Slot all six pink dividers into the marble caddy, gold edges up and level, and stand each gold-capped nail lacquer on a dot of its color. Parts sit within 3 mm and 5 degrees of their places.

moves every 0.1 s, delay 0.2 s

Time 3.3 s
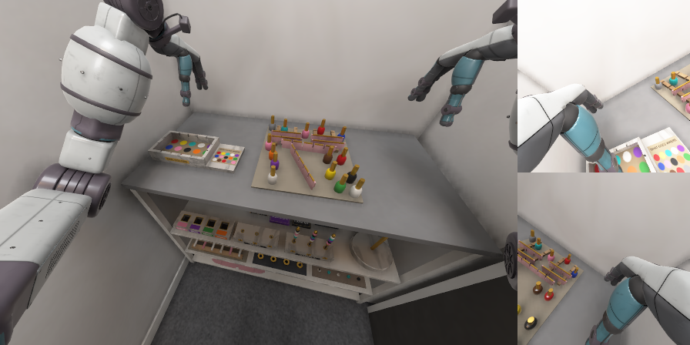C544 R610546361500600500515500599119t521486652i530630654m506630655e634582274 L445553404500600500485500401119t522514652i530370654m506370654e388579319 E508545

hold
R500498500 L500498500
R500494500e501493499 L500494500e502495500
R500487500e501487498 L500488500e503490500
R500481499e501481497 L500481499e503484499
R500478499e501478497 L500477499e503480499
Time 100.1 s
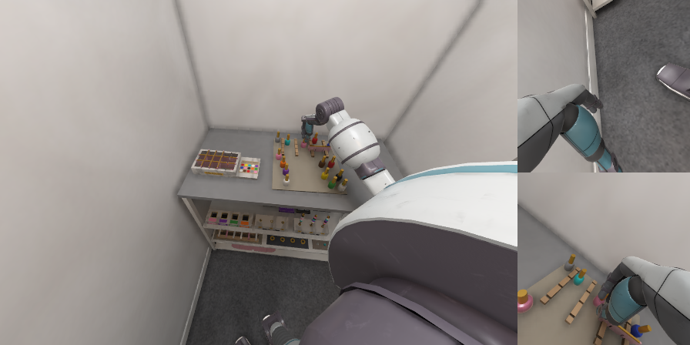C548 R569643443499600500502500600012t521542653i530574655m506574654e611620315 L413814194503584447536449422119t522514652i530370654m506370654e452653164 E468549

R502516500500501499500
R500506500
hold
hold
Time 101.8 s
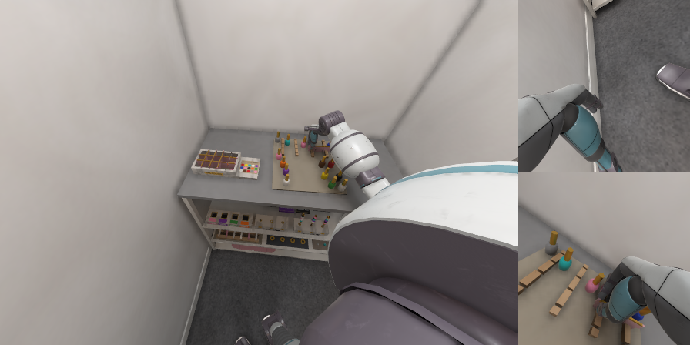C548 R575657444500600500509500600004t521546653i530570655m506571655e609624311 L413814194503584447536449422119t522514652i530370654m506370654e452653164 E468549

Rt500500499i500499500m500494500
Rt501504498i500497498m500499498
Rt501509497i500496498
R500498500i500496498
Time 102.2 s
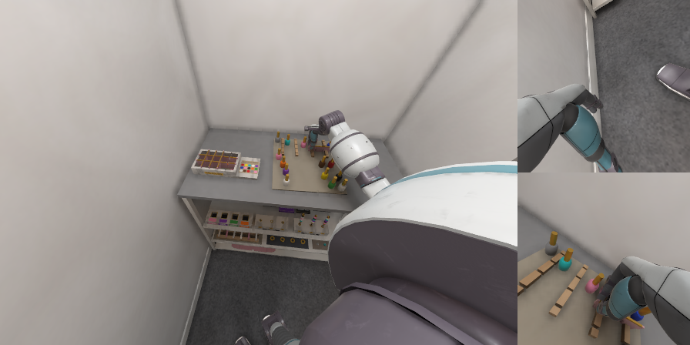C548 R575657444500600500509500600002t521546654i530567655m506567655e609624311 L413814194503584446536449422119t522514652i530370654m506370654e452653164 E468549

R500494500
R500487500t501507498i500495498m500497499
R500480500
R500474500
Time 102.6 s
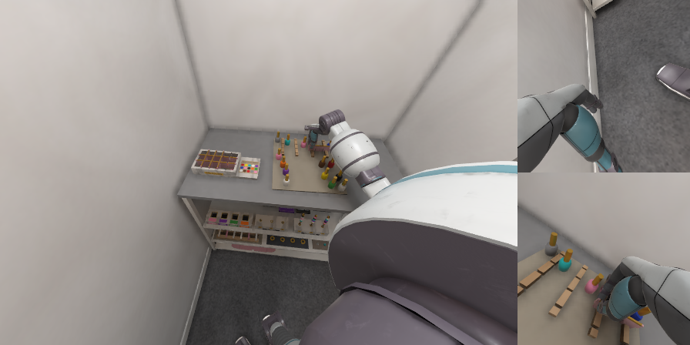C548 R575654444500600500509500600000t522548653i530568655m506569654e610623312 L413814194503584447536449422119t522514652i530370654m506370654e452653163 E468549

R500472500
R500477500
R500489500
hold
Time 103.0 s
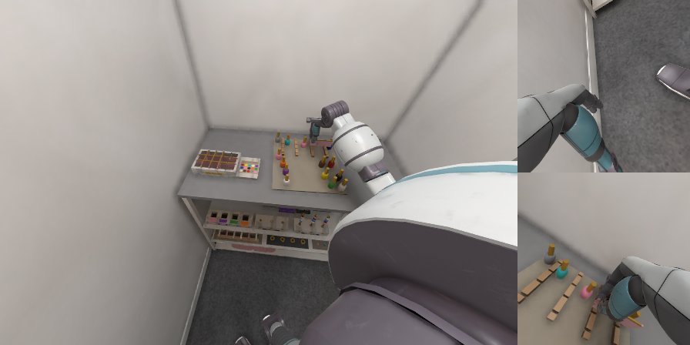C548 R575643444500600500509500600000t522548653i530568655m506569655e611620314 L413814195503584447536449422119t522514652i530370654m506370654e452653164 E468549

hold
hold
R491493497500497500500
R481487493500493500500
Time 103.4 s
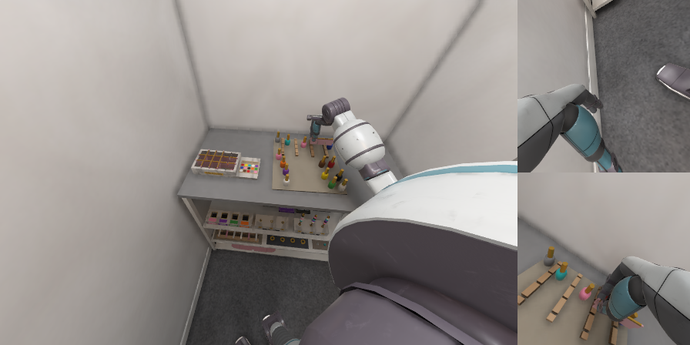C548 R575643444500600500509500600000t522548653i530568655m506569655e611620315 L413814194503584447536449422119t522514652i530370654m506370654e452653163 E468549

R468484488500488500500
R457487484500484500500
R450490482500481500500
R448492481500480500500
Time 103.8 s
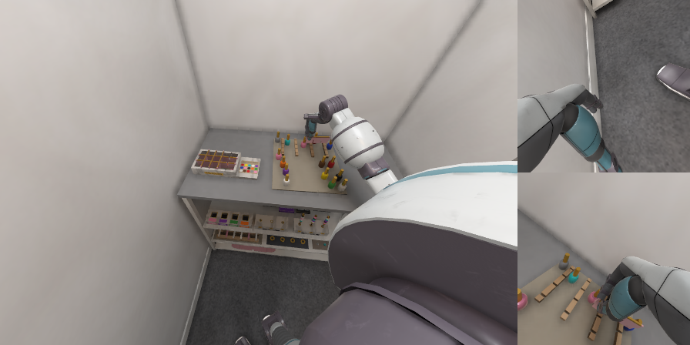C548 R562637440500600500493500600000t522548653i530568655m506569655e611619316 L413814194503584447536449422119t522514652i530370654m506370654e452653164 E468549

R448494481500480500500
R447495480500480501500
R447497480500480501500
R447497481500480501500
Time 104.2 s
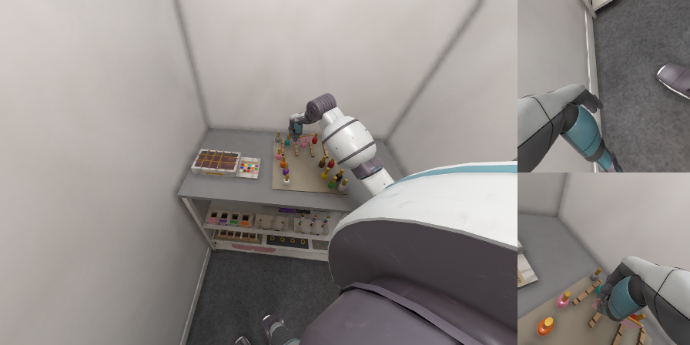C548 R540635431501600501465499594000t522548653i530568655m506569655e609619318 L413814194503584446536449422119t522514652i530370654m506370654e452653164 E468549

R447498481499480500500
R447499481500480500500e481504512
R447500481500480501500
R447501480499480501500
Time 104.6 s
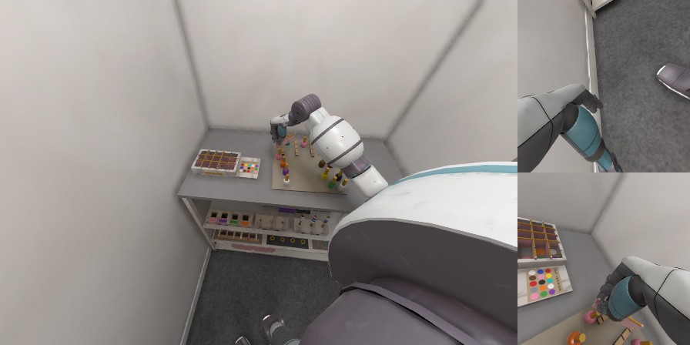C548 R518633423501600502440499580000t522548653i530568655m506569655e603620322 L413814194503584447536449422119t522514652i530370654m506370654e452653163 E468549

R447499481500480501500
R447501481500481501500
R447503481500481500500
R447503481500480500500
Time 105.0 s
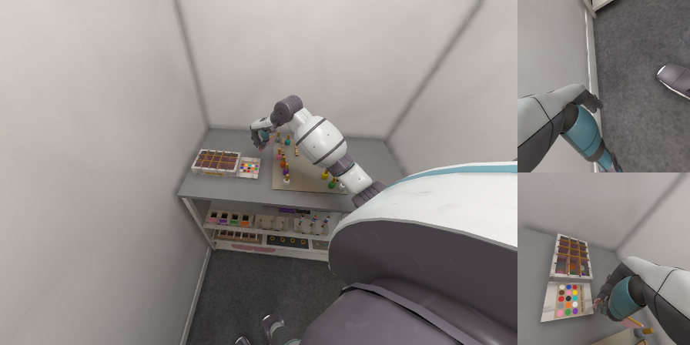C548 R496634415500600502420499559000t522548653i530568655m506569655e594621328 L414814194503584446536449422119t522514652i530370654m506370654e452653163 E468549

R447504481500480501500e466504512
R448506481500481501500e464505510
R450509481500481500500
R454511483500482500500
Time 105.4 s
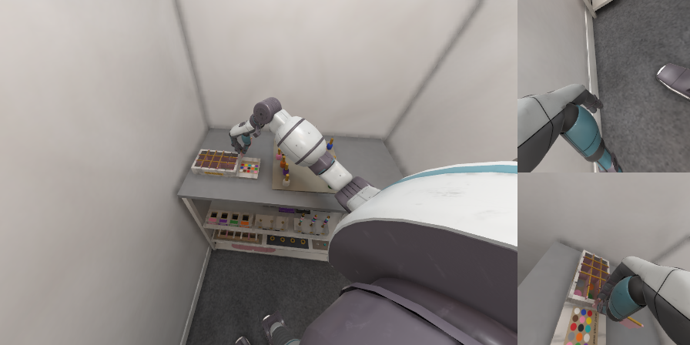C548 R473636407500600503406499534000t522548653i530568655m506569655e580622334 L413814194503584446536449422119t522514652i530370654m506370654e452653164 E468549

R466514487500487501500
R480515492500493501500
R492511497500497500500
hold
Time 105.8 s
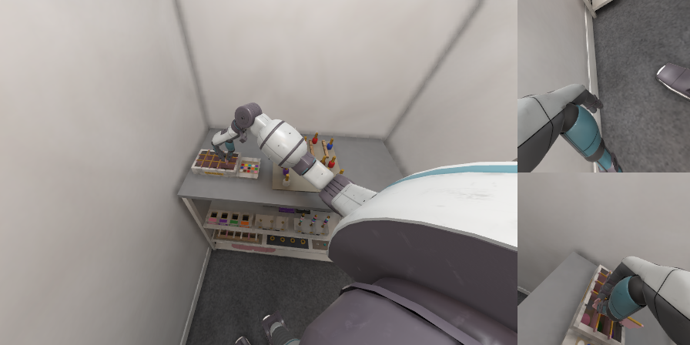C548 R458641402499600503401499515000t522548653i530568655m506569655e570623336 L414814194503584446536449422119t522514652i530370654m506370654e452653163 E468549

hold
hold
R501502500499500501500
R501504501499500502500
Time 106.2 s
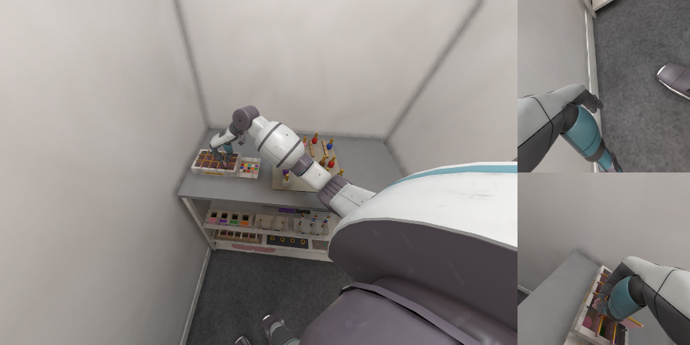C548 R457642402499600503401499514000t522548653i530568655m506569655e569624336 L413814194503584447536449422119t522514652i530370654m506370654e452653164 E468549

R501506501
R501505500499500501500
R500503500
hold
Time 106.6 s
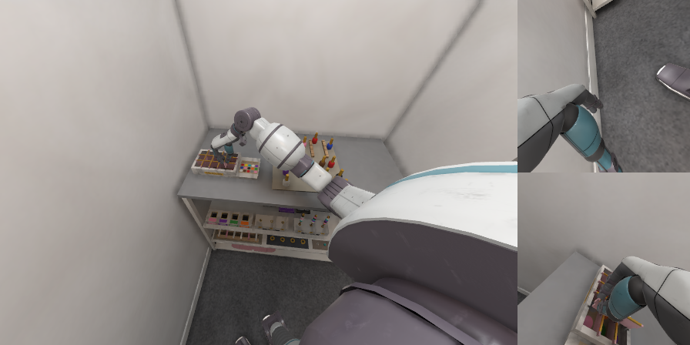C548 R458644402497600501401497514000t522548653i530568655m506569655e569624335 L413814194503584446536449422119t522514652i530370654m506370654e452653163 E468549

hold
hold
R500502500501500499500
R500505499
R500506499
